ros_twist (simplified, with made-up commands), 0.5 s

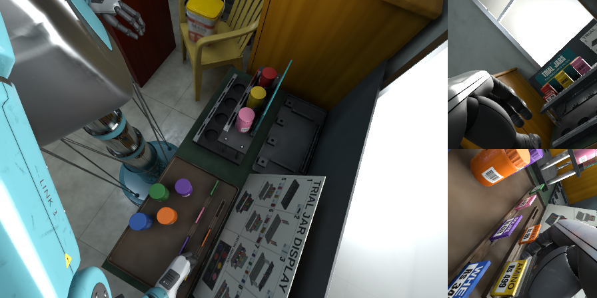R -33 -549 894, 15 -32 -94, 91 42 0, 41, tips 15 8 124, 15 85 126, 6 44 74. L 246 141 1080, 42 -52 -75, -48 57 -67, 22, tips 15 -28 125, 21 -65 125, 4 -65 126. Base. Camera 85 -481 1578, 27 24 -93, 79 -61 7

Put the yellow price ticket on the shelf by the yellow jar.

right_twist: {linear: {x: 0.000, y: 0.000, z: 0.000}, angular: {x: 0.00, y: 0.00, z: 0.00}}
right_gripper: {position: 0.018}
right_thumb: {thumb_x: 0.002, thumb_y: 0.011, thumb_z: 0.000}
right_index: {index_x: 0.002, index_y: -0.010, index_z: 0.000}
right_middle: {middle_x: 0.000, middle_y: 0.000, middle_z: -0.006}
left_twist: {linear: {x: 0.000, y: 0.000, z: 0.000}, angular: {x: 0.00, y: 0.00, z: 0.00}}
left_gripper: {position: 0.022}
left_thumb: {thumb_x: 0.000, thumb_y: 0.000, thumb_z: 0.000}
left_index: {index_x: 0.000, index_y: 0.000, index_z: 0.000}
left_middle: {middle_x: 0.000, middle_y: 0.000, middle_z: 0.000}
cmd_vel: {linear: {x: 0.000, y: 0.000}, angular: {z: 0.000}}
